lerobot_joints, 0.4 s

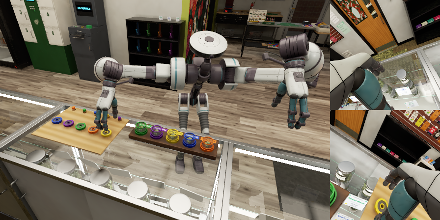R joints -5 95 63 110 76 -82 42, 662 -559 96, 0 0 -100, 94 -34 0, 83, tips 22 7 153, 34 110 154, 9 110 154. L joints 146 39 -73 87 76 -95 46, 832 172 264, 0 0 -100, -100 0 0, 119, tips 21 14 152, 30 -130 154, 6 -130 154. Torso joints 282. Base. Camera 1462 -301 678, -84 2 -54, 1 100 2
{"right_j1.pos": -4.7, "right_j2.pos": 94.6, "right_j3.pos": 63.2, "right_j4.pos": 109.7, "right_j5.pos": 75.8, "right_j6.pos": -82.2, "right_j7.pos": 42.2, "right_grip.pos": 70, "right_thumb_x.pos": 21.6, "right_thumb_y.pos": 6.6, "right_thumb_z.pos": 153.2, "right_index_x.pos": 33.7, "right_index_y.pos": 109.9, "right_index_z.pos": 154.4, "right_middle_x.pos": 8.8, "right_middle_y.pos": 110.2, "right_middle_z.pos": 154.2, "left_j1.pos": 145.8, "left_j2.pos": 38.7, "left_j3.pos": -73.2, "left_j4.pos": 86.7, "left_j5.pos": 76.3, "left_j6.pos": -94.8, "left_j7.pos": 45.5, "left_grip.pos": 100, "left_thumb_x.pos": 21.5, "left_thumb_y.pos": 13.6, "left_thumb_z.pos": 151.9, "left_index_x.pos": 29.9, "left_index_y.pos": -129.6, "left_index_z.pos": 153.6, "left_middle_x.pos": 5.8, "left_middle_y.pos": -130.1, "left_middle_z.pos": 154.5, "t1.pos": 282.4, "forward.pos": 0.0, "left.pos": 0.0, "turn_left.pos": 0.0}

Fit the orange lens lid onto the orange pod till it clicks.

{"right_j1.pos": -2.8, "right_j2.pos": 87.7, "right_j3.pos": 62.2, "right_j4.pos": 105.6, "right_j5.pos": 74.1, "right_j6.pos": -80.7, "right_j7.pos": 31.7, "right_grip.pos": 69, "right_thumb_x.pos": 21.5, "right_thumb_y.pos": 6.9, "right_thumb_z.pos": 153.2, "right_index_x.pos": 33.7, "right_index_y.pos": 109.2, "right_index_z.pos": 154.4, "right_middle_x.pos": 8.9, "right_middle_y.pos": 110.0, "right_middle_z.pos": 154.2, "left_j1.pos": 145.8, "left_j2.pos": 38.7, "left_j3.pos": -73.2, "left_j4.pos": 86.7, "left_j5.pos": 76.3, "left_j6.pos": -94.9, "left_j7.pos": 45.5, "left_grip.pos": 100, "left_thumb_x.pos": 21.5, "left_thumb_y.pos": 13.6, "left_thumb_z.pos": 151.9, "left_index_x.pos": 29.9, "left_index_y.pos": -129.6, "left_index_z.pos": 153.6, "left_middle_x.pos": 5.8, "left_middle_y.pos": -130.1, "left_middle_z.pos": 154.5, "t1.pos": 282.4, "forward.pos": 0.0, "left.pos": 0.1, "turn_left.pos": 0.0}
